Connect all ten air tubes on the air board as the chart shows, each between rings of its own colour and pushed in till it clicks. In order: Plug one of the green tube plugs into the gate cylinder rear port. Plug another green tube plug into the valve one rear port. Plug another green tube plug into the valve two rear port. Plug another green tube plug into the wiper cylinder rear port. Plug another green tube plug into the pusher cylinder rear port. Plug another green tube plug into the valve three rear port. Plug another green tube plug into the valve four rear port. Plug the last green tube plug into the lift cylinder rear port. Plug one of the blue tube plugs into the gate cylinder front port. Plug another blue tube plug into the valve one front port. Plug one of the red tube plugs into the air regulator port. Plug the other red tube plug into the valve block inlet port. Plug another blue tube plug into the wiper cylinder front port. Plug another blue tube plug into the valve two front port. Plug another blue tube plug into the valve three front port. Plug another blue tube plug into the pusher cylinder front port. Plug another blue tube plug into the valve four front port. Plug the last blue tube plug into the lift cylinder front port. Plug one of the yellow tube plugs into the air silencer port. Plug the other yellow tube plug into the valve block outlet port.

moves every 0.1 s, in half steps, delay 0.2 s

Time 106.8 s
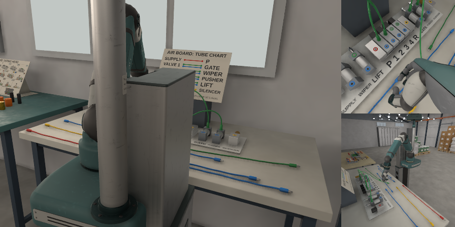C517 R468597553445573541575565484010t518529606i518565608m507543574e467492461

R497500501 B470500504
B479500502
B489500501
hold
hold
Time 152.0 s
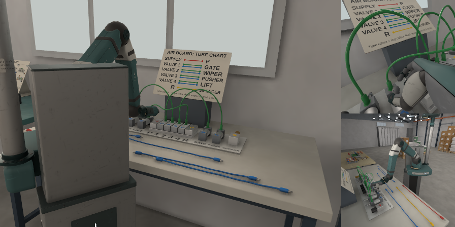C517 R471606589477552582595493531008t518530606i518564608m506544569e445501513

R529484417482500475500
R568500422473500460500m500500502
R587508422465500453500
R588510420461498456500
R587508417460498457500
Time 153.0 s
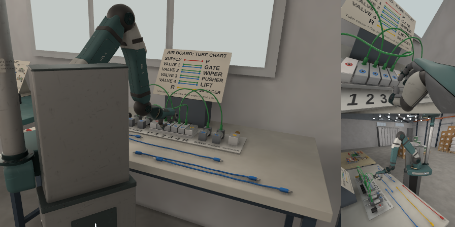C517 R506608545523589539576459550008t518530606i518564608m506543574e456489490

R588506413454494472500
R587504410453494474500
R587504410453494477500
R585502409453492481500
R583504408452492483500
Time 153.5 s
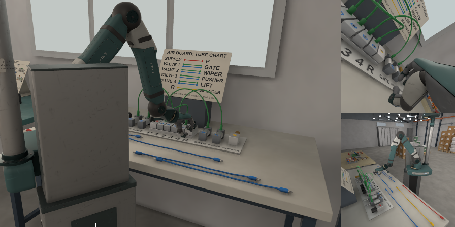C517 R529610521545589501563468571008t518530606i518564608m506543574e462489480

R577506406454490484500
R568520410454488487500
R556534422456486488500
R533544452467488492500
R511544481483492497500
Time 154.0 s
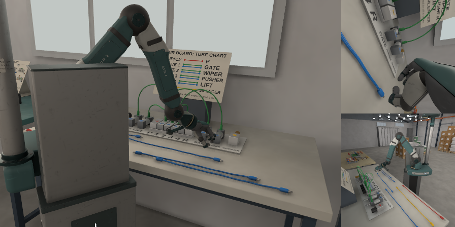C517 R550615496559575469550496586008t518530606i518564608m506543574e471493473

R500528496492496498500
hold
R498502499500500500500
hold
R501502503
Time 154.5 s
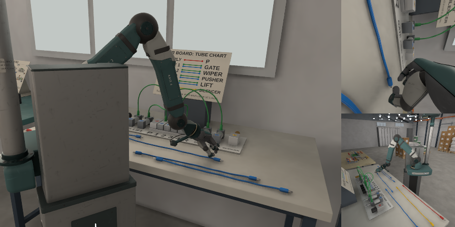C517 R550620494561572467548500588008t518530606i518564608m506543574e476497474

R509514505
R515528509
R514534508
R507532504
R502518501
hold
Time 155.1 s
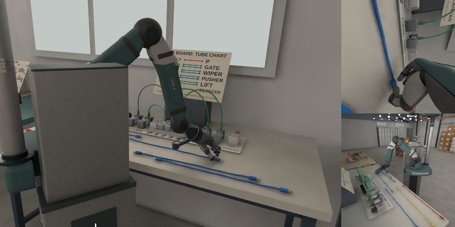C517 R553626496560573467548500588008t518530606i518564608m506543574e481503476

R497502501t500499501
hold
Rt500504500i500495500
hold
R500502500i501495500
Rt500502500i500495500
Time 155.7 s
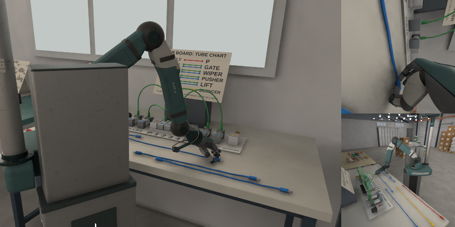C517 R553627496561572467548500588005t517533606i518562608m506543574e481504476

Rt500497500i500499500
Rt501504497i501494497m500500499
Rt502511494i503489493m500500497
Rt502517491i503485490
Rt502515492m500500497
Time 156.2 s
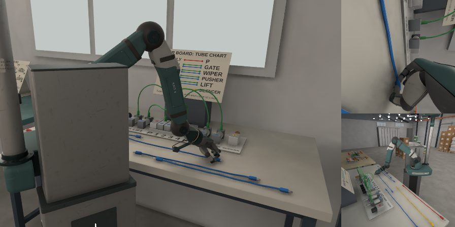C517 R553627496561572467548500588002t518534605i519559607m506543573e481504476

Rt502516491i502483490m500500497
Rm500500497
Rm500500497
Rt502517491m500500497
R500500500
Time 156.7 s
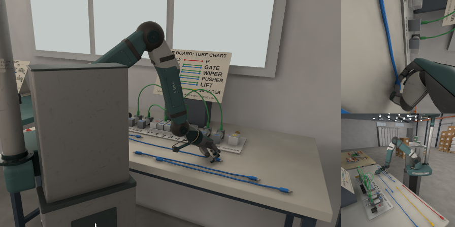C517 R553627496561572467548500588002t518534606i518559608m506544568e481504476

R500488500m500500497
R500474500t501515491i503484490
R495460504509506501500t501511494i503488493m500500497
R492452509519512504500t500507496i501492496m500501498
R487456513524516507500
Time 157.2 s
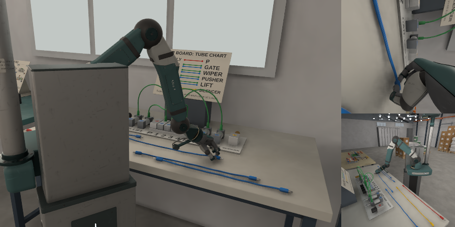C517 R552621497559574469550496586001t518534606i522558608m506544563e478500475

R486462515527518509500m500501499
R486466515532520510500m500501500
R485470517533522511500
R484468519533522511500
R483466520535522512500
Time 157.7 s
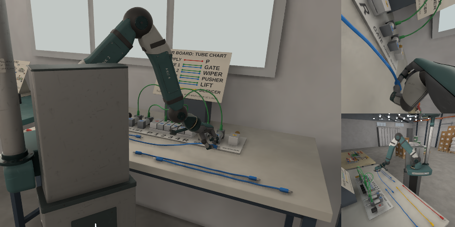C517 R548612501549585480564481574002t517534606i518558608m506545562e470492474

R479468523539524512500
R478468524543526514500
R477466526545528515500
R474466528548528517500
R471470532550528518500
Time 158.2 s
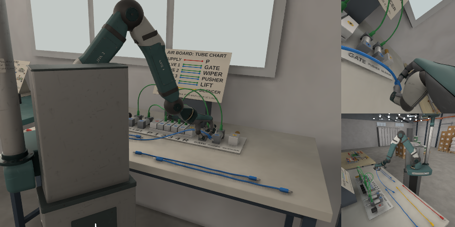C517 R543603508535593505582466546002t517534606i518558608m506545562e462486472

R470472534551528519500
R468476537552528522500
R465484539552526522500
R464490544554526523500
R465498547553524525500t502509495i502491494
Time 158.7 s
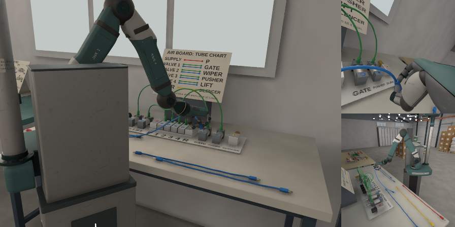C517 R534596518524588542595471507002t517534606i518558608m506545562e456483473

R469506556552522526500t501507497i501492495
R481512566552520526500
R514524574538514518500t501506498
R544534578522506511500t501507497
R558536570509500505500
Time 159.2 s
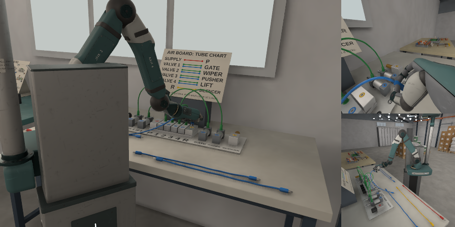C517 R529598535518566573598496480002t517535605i518558607m506545562e460487480

R559530554t501509496i502490495
R548522536t502511495i503489493
R536514522t502512494i503487492
R520506510t502514493i501486491
hold
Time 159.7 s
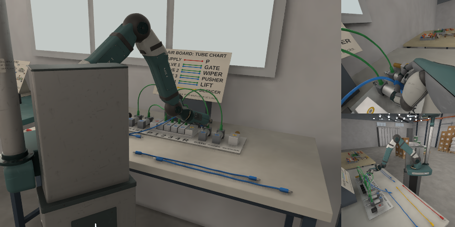C517 R542605549516563576598499480001t517535605i522557607m506545562e469498489

Rt502509496i501490494m500500499
Rt502506498i500493496
Ri500493496
hold
Rm500500501
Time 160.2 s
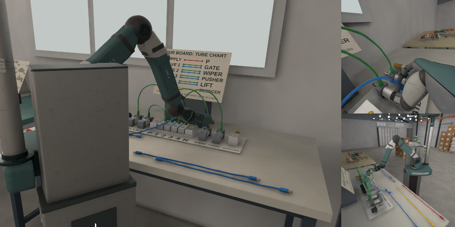C517 R543605549516563576598499480001t518535606i519558608m506545562e470499489

R499500502502502501500
R500506507512506503500
R503516511526512504500
R505520515532514505500
R503518514531512507500
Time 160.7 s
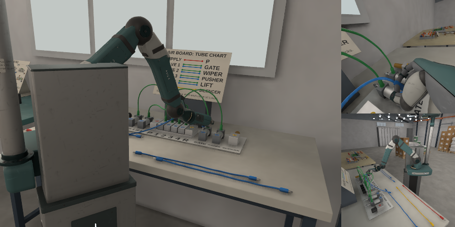C517 R544607551519554582597504474002t518534606i519558608m506545563e472501491

R502512508521508503500
R501504503
hold
hold
hold
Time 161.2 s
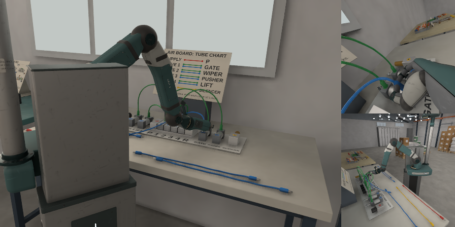C517 R544609553522544587595510471002t518534606i519558608m506545563e474506493

hold
R499498497512502496500
R499498495521506492500
R499500495523506488500t502507496i501492495
R499500495523504488500t502506497i501493496
R498500496516502493500
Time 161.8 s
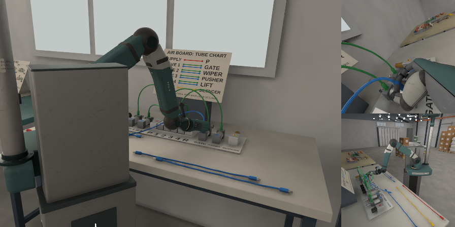C517 R544608552527529592595508469002t518535606i519557608m506545563e477510495

hold
R500500500
hold
hold
hold
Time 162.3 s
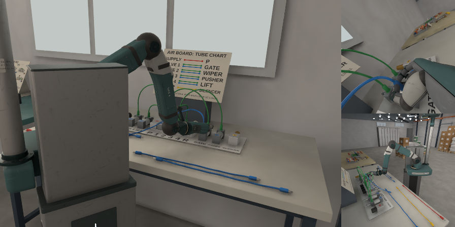C517 R544608552529524593595507469002t518534606i519558608m506545563e478512496

hold
R501504498501500498500
R504508498499500497500
R503510499
R502508501
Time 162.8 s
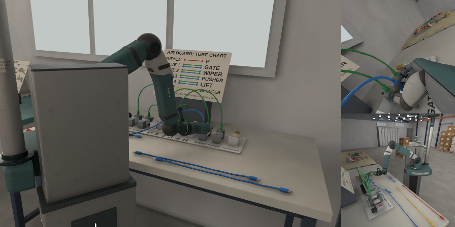C517 R545609552529524593595506469002t518534606i519558608m506545563e479513496

R500506500
Rt501508497i501491495
Rt501510496i501490494
Rt501512494i502488492
Rt501514493i503487491
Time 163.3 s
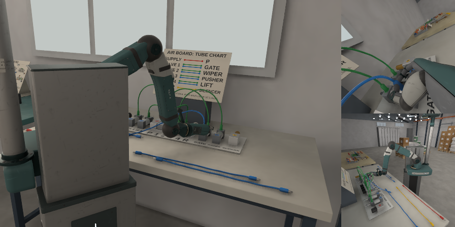C517 R545609552529524593595506469002t519534606i519557608m506545563e479514496

Rt501515492i503485490
R498504496t501516492
R496506491496500502500
R496506488491500504500i503484489
R496504488485500505500t501515492
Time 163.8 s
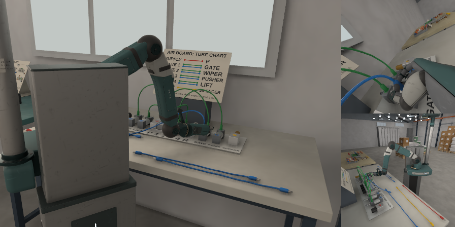C517 R545610551529525592595506469001t519536605i520558608m506545563e479514496

R494504487480498506500
R494504487476496509500
R495504490479496508500
hold
hold
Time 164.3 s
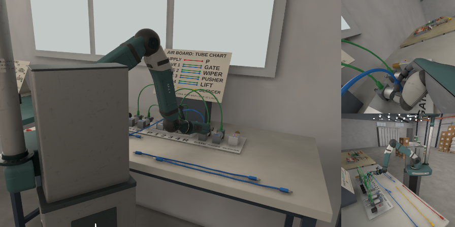C517 R544611549525542587595505470001t519535606i518558609m506545563e476508493

hold
hold
hold
hold
hold
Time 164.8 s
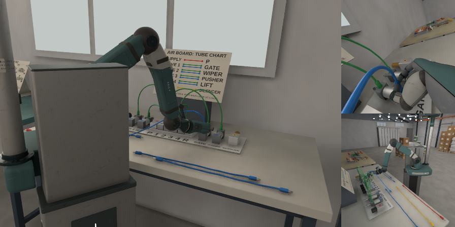C517 R544611549525543587595505470002t519535606i518558609m506545563e476508493

R495502497493498500500
R496504500485494498500
R495508501485494498500
R495514501489494498500
R496518500
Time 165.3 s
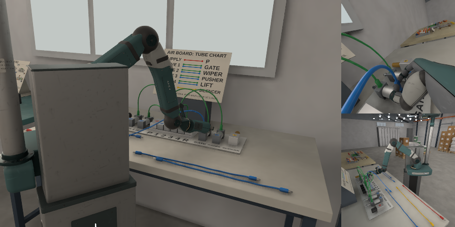C517 R544611549523549584596501473002t519535606i518558608m506545563e476507493

R495522497497498501500
R495524497
R495526497498500503500
hold
hold
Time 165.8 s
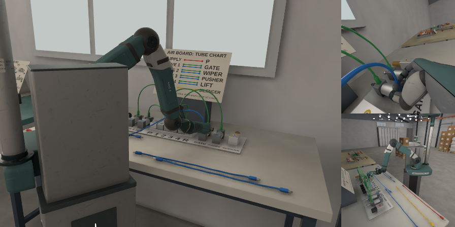C517 R544613549523550583597499474002t521535606i518558608m506545563e477508493

R495510497
R494502499
R494496499
R495490497
hold
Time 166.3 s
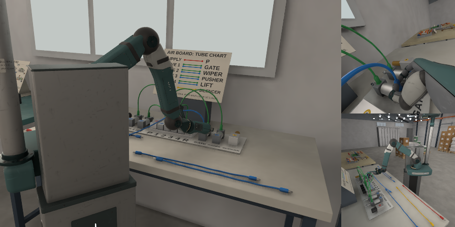C517 R544613549522551583597500474001t520535606i518558609m506545563e476507493

R497492498t501516490
hold
R497494498
Rt501512493i503487491
R497496498t500504498i501495498
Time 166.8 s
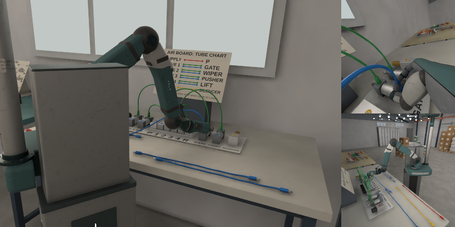C517 R544613549522551583597500474001t519535606i518558609m506545563e476507493

R497498498t500499500i500501500
Rt500496502i500503500
R498500496t500495501i499505499
R497500486t499494500i499505499m500499505
R494496475500502500500t499498499i500504499m500498507
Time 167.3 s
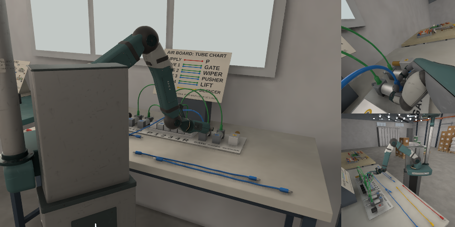C517 R543613549522551583597500474008t519531607i518563609m506545563e476507493

R487488467500504500500i500501499m500498507
R481480458500504500500m500500506
R471476455500504500500i500499500m500500505
R460472455500504500500
R446472451500504504500
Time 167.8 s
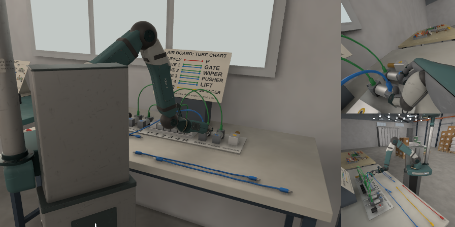C517 R538608538526551582595500470009t518530606i518565608m506543573e473501488

R431474452500504512500
R424492475499504532500
R416510503498506555500
R411520512494508564500
R404518508490512567500
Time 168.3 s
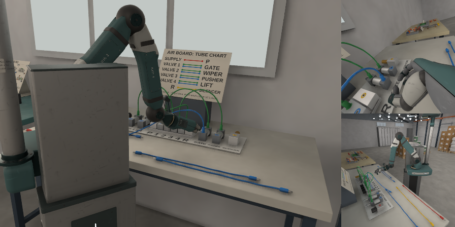C517 R520605531517556581592522466009t518530606i518564608m506543574e461488482

R400514503484514565500
R397512501479516562500
R397510504475518562500
R398508511468518558500
R400506519461516553500
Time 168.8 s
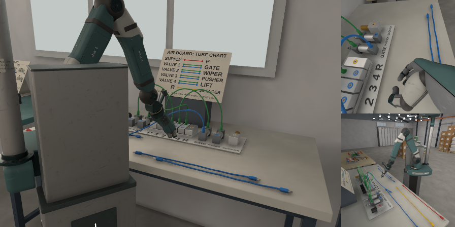C517 R493610531491570571559561448009t518530606i518564608m506543574e445480478

R402502527455514548500
R404500540449512542500
R406500551442510535500
R410500553437508527500
R417500548436506517500
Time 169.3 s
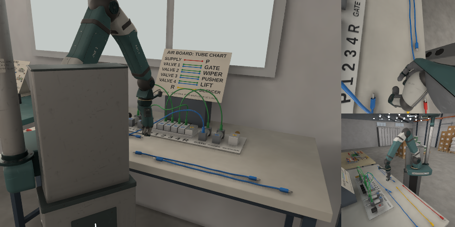C517 R463611540466587536523545414009t518530606i518564608m506543574e441484491

R428512538440506511500
R443526529446504505500
R469540516462504501500
R491544504479504499500
R502528497491504499500
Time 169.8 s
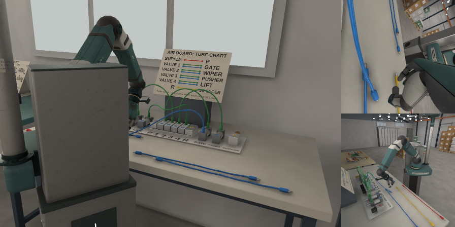C517 R447618546462592496516502401009t518530606i518564608m506543574e439502516

R504508498497502501500
hold
hold
R504490524501504494500
R507484546503508488500
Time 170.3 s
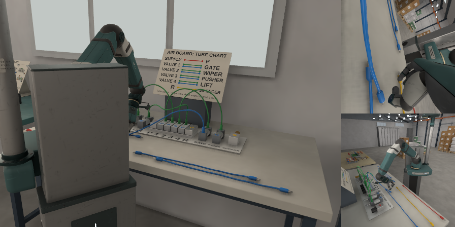C517 R447620545462592494515500401009t518530606i518564608m506543574e440505519

R506494552501510487500
R505508545501510487500
R504510528
R501504510502502497500
R500500500
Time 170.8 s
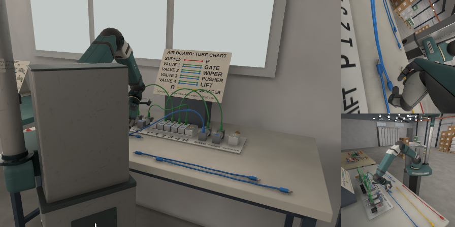C517 R449619557471596498508500400009t518530606i518564608m506543574e439510522

hold
R501502498
R496516491512502496500
R492530481522504490500
R493532484520504491500
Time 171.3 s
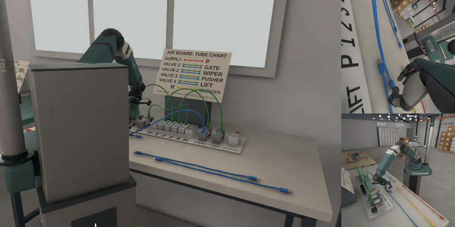C517 R449621556473596501507503400009t518530606i518564608m506543574e439508521

R497530493
R498520499503500499500
hold
hold
hold
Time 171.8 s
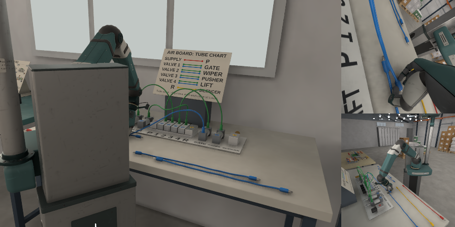C517 R448627555477597511506512401009t518530606i518564608m506543574e438506520

Rt500505500i501495500
hold
Ri501495500
Ri500495500
Rt500500499i500496498
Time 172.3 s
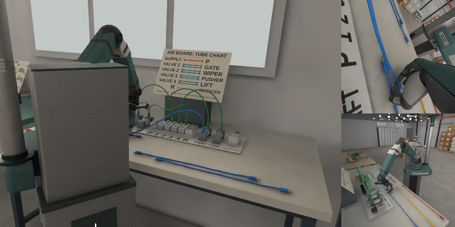C517 R448627555477597511506512401003t518533606i518560608m506543574e438506520

Rt501507495i502491494m500500498
Rt501515491i503486490m500500497
Rt501516491i503485490m500500497
Rt502516492i503483490m500500497
Ri502483490m500500497
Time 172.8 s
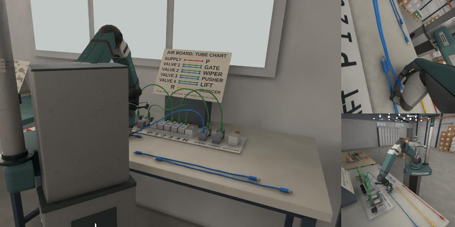C517 R448627555477597511506512401000t517535604i519558607m506543571e438506520

Rm500500497
Rm500500497
hold
Rm500500497
hold
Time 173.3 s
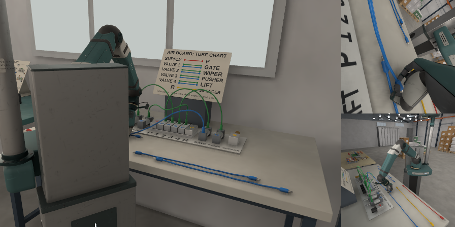C517 R448627555477597511506512401000t518535605i519557608m507543567e438506520

R500496500
R500484500m500501498
R502470501503500499500
R506460501512494500500
R511456502522490502500
R514462499528486500500
